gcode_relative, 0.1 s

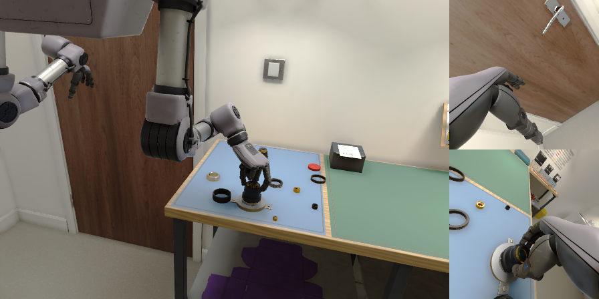R 233 -374 70, -7 0 -100, -31 -95 2, 43, tips 15 15 124, 23 73 126, 5 73 125, -12 43 56, -28 40 50. L 419 353 252, 17 30 -94, -98 -2 -18, 96, tips 15 12 123, 26 -105 124, 5 -106 125, -16 -106 122, -40 -102 103. Base. Camera -592 -474 544, 89 21 -40, 25 -97 5

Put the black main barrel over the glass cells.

T1 G91 G1 X0.5 Y0.2 Z0.1 A-0.2 B-1.6 C11.6 S43.8
T1 M100 (index) 0.2 1.8 0.2
